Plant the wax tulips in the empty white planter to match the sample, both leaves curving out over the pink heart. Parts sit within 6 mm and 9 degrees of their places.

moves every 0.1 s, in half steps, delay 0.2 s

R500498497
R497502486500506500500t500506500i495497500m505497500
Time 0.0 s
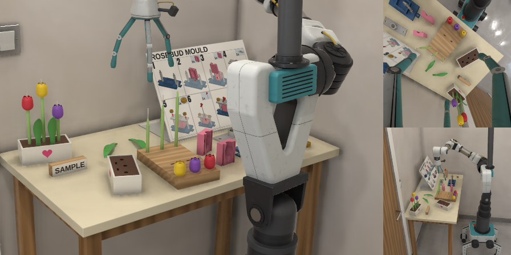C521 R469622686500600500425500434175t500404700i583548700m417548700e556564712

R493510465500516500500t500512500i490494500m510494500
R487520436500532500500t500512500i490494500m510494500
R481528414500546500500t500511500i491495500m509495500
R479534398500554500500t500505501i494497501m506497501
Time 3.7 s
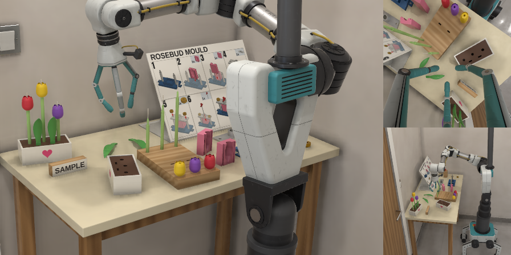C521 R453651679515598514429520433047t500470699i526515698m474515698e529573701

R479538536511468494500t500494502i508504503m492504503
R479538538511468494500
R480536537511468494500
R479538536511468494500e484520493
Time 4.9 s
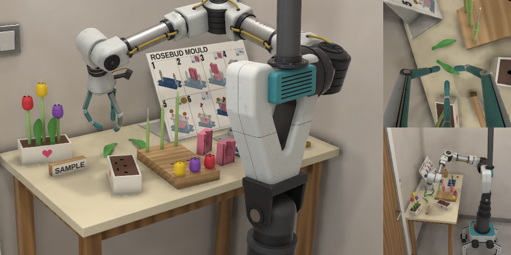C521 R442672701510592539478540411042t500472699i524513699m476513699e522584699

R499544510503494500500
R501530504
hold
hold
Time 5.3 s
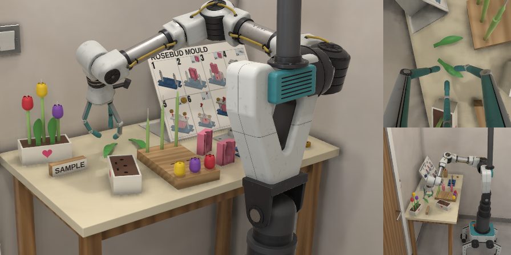C521 R441679705508591542484542411042t500472699i524513699m476513699e520589699

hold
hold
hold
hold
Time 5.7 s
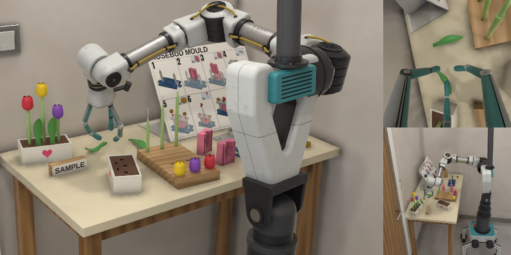C521 R441681705508590542484543411042t500472699i524513699m476513699e521590700

R494492514490506504500t500501500i499500500m501500500
R490486533479512507500t500505500i496498500m504498500
R485480561465522510500e528510522
R482476578455528514500t500504499i495497499m505497499
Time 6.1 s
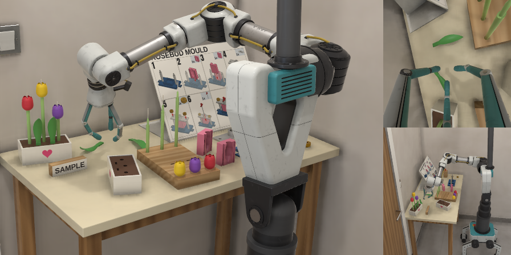C521 R440680706507592539482540410041t500473699i523513699m477513699e521590700

R479476584451532516500t500513496i483490495m517490495
R481484579452530517500t500504499i496498499m504498499
R485512558465522513500t500496502i505503502m495503502
R492538534479512507500
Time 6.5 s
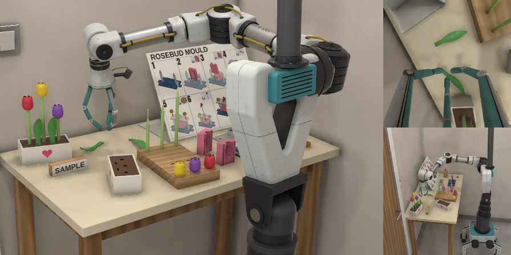C521 R437677717504599513465514408013t500485697i511506697m489506697e526592704

R497540511t500496501
hold
hold
hold
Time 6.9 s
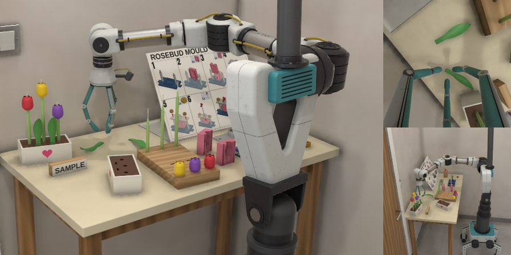C521 R435683723501600500457500410032t500478700i519511700m481511700e525599704

hold
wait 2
R491478497500506500500
R486464497500510500500
R484482496e479492482
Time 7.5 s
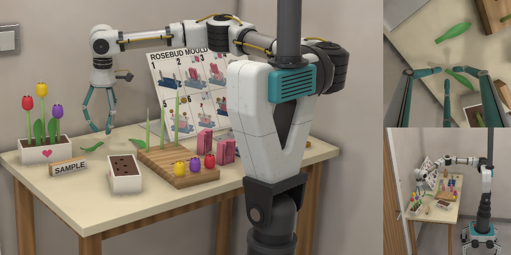C521 R435683723500600500458500409032t500478699i520511700m480511700e525599704

R490514496500506500500
R497526497
hold
hold
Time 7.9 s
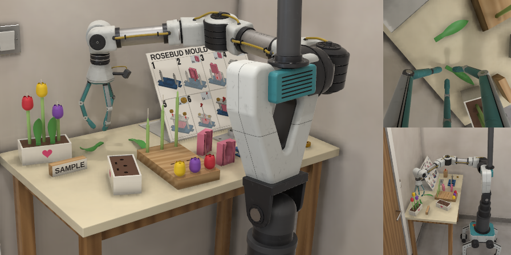C521 R433681723500600500453500411032t500478699i520511700m480511700e523598702

R501498496
hold
hold
hold
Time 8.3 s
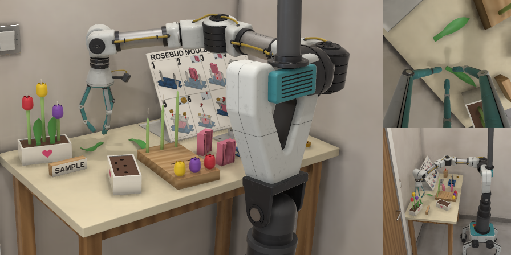C521 R433683723500600500453500412032t500478699i520511700m480511700e523599702

R500522497
R500546497
R501558496
R500546497501500501500
R501526496
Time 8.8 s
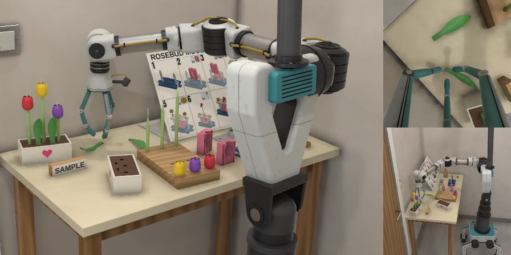C521 R433688723500600500453500412032t500478699i520511700m480511700e522601702

hold
R501502499
hold
hold
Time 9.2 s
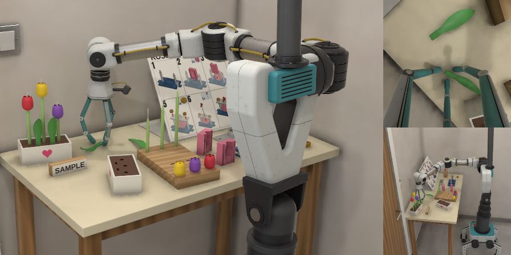C521 R433693723500600500453500412032t500478699i520511700m480511700e522605702

hold
Rt500505500i495497500m505497500
Rt500510500
Rt500505500i495497500m505497500
Rt500505500i495497500m505497500
Rt500502499i497498499m503498499
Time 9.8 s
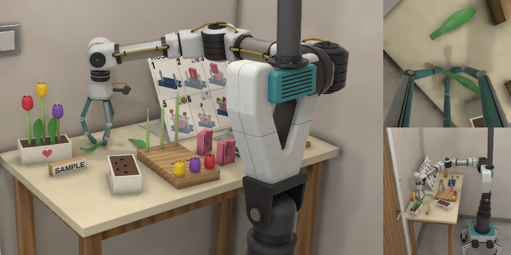C521 R433693723500600500453500412023t500483699i516509700m484509700e522605702

Rt500507498i492495497m508495497
Rt500501500i498499499m502499499
Rt500503499i494497498m506497498
R500498497501494499500t500505499i492496498m508496498
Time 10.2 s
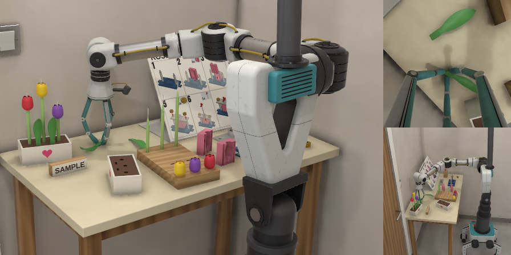C521 R433693723500600500453500412010t500489698i511506698m489506698e522605702

R496498499501486499500t500498501i501502502m499502502
R493498501500474500500i502503502m498503502
R490500504500466500500i502504502m498504502
R490500504500460500500
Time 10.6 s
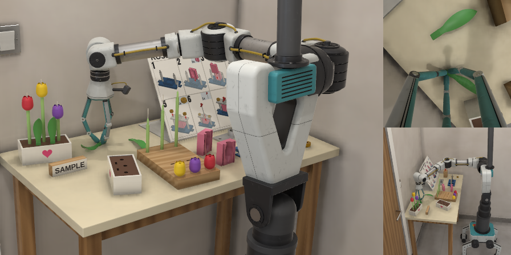C521 R433693723500600500456500410005t500493698i510504699m491503699e522605701

R489500506500458500500m500500499e479504479
R487500504500458500500
R486500503501458501500
R487500502501458501500i500501500
